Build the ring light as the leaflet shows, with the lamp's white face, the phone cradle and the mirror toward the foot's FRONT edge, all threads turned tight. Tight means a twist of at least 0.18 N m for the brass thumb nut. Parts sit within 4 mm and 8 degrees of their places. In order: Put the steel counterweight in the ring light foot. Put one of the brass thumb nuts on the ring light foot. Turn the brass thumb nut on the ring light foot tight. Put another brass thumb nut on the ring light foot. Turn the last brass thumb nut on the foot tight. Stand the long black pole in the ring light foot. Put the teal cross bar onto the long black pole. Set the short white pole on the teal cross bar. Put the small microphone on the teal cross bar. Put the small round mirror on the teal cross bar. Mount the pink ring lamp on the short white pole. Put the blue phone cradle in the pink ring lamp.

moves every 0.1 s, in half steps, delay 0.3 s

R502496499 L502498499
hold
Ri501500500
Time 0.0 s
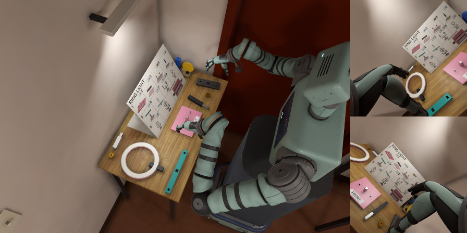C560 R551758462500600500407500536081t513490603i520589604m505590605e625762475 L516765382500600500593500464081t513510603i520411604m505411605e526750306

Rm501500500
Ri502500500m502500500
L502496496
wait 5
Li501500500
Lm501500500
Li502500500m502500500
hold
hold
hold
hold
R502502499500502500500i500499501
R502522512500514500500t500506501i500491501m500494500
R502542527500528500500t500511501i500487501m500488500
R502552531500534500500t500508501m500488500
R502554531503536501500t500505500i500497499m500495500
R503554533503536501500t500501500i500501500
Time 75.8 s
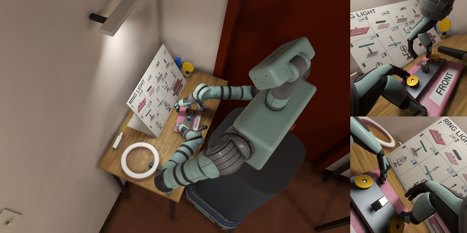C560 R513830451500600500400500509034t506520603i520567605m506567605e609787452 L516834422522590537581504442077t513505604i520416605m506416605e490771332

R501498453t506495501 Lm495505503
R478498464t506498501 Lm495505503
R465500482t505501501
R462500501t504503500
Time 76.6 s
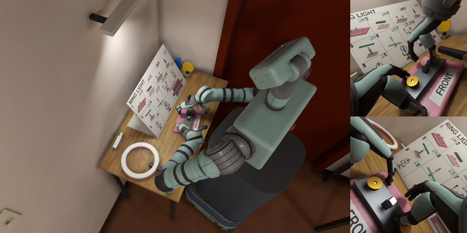C560 R514830446500600500400500509045t517509605i520567605m506567605e611788449 L516834422521591537582504442077t513505604i520416605m505416605e490771332

R550502507t490492500
R538504467t492484501
R525502460t498484501
R515498474t503489501
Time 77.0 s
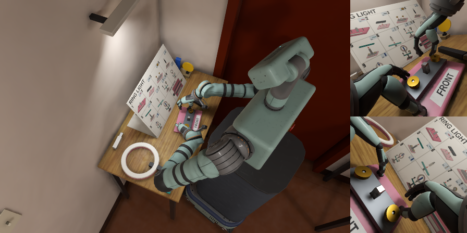C560 R518830454500600500400500509029t514526603i520567605m506567605e613786454 L516834422521590537581504442076t513505604i520416605m506417605e490771332

R508498491t504497501
Rt504502500 Lm495505502
Rt503504500
Lm495505502
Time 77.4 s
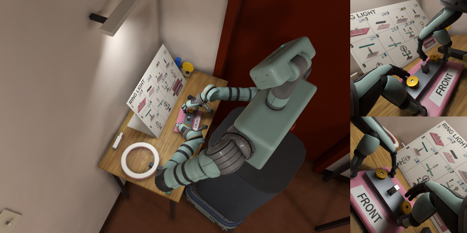C560 R523830448499600500400499509046t509508604i520567605m506567605e619788450 L516834422521591537582504442077t513505604i520416605m505416605e490771332

hold
hold
R496500502
R496502502
hold
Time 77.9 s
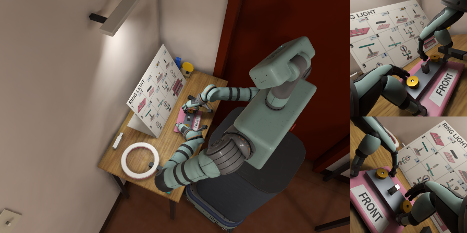C560 R523830448500600500400500509043t512511604i520567605m506567605e619788450 L516834422521591537582504442077t513505604i520416605m505416605e490771332

hold
R499498501
hold
R496498504
R491498508
R482496500 Lm495505501
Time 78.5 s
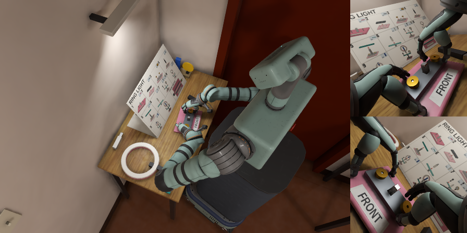C560 R523830448500600500400500509043t512511604i520567605m506567605e619788450 L516834422521591537582504442077t513505604i520416605m505416605e490771332

R474496485500498500500
R469498483
R463498494t501504500
R462498512t500507500
